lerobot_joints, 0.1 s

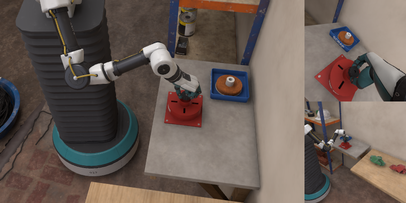R joints 10 35 104 34 -74 5, 488 -388 951, 0 0 -100, 100 6 0, 29, tips 12 25 124, 24 69 125, 5 69 125, -10 41 56, -22 41 51. Torso joints 427. Base. Camera 319 -1198 1884, 3 64 -77, 100 -3 1
{"j1.pos": 9.6, "j2.pos": 35.3, "j3.pos": 104.2, "j4.pos": 34.2, "j5.pos": -73.8, "j6.pos": 5.3, "grip.pos": 30, "thumb_x.pos": 11.9, "thumb_y.pos": 25.0, "thumb_z.pos": 123.7, "index_x.pos": 23.5, "index_y.pos": 68.7, "index_z.pos": 125.3, "middle_x.pos": 5.5, "middle_y.pos": 68.5, "middle_z.pos": 125.0, "ring_x.pos": -10.2, "ring_y.pos": 41.5, "ring_z.pos": 56.4, "little_x.pos": -21.6, "little_y.pos": 40.9, "little_z.pos": 51.5, "t1.pos": 427.1, "forward.pos": 0.0, "left.pos": 0.0, "turn_left.pos": 0.0}

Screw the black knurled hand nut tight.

{"j1.pos": 10.0, "j2.pos": 30.8, "j3.pos": 105.0, "j4.pos": 23.0, "j5.pos": -76.7, "j6.pos": 14.9, "grip.pos": 14, "thumb_x.pos": 20.9, "thumb_y.pos": 60.9, "thumb_z.pos": 108.7, "index_x.pos": 21.6, "index_y.pos": 49.2, "index_z.pos": 118.6, "middle_x.pos": 5.1, "middle_y.pos": 50.3, "middle_z.pos": 117.3, "ring_x.pos": -10.2, "ring_y.pos": 43.5, "ring_z.pos": 55.4, "little_x.pos": -21.3, "little_y.pos": 41.0, "little_z.pos": 51.0, "t1.pos": 427.1, "forward.pos": -0.1, "left.pos": 0.0, "turn_left.pos": 0.0}
